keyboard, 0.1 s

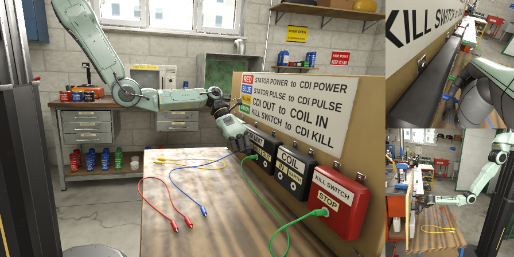R 214 298 773, 39 92 1, 15 -5 -99, 0, tips 21 43 128, 25 66 131, 8 54 76, -13 51 67. Base. Camera 395, 1 26 97, 100 -4 0

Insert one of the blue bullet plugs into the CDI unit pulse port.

> d1 r1 w1
